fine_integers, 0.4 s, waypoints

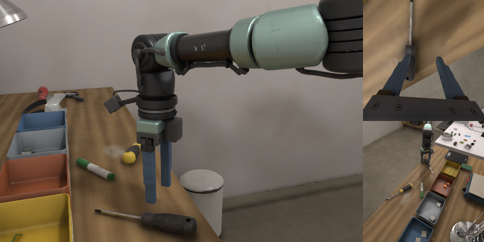R 480 -119 960, 0 0 -100, -64 -76 0, 54. Camera 618 420 1262, -31 -90 -30, -95 32 0
48027,-11950,95993,29483,-10760,29,5400

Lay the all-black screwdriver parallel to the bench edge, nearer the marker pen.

47419,-7709,95465,29481,-10771,29,5400
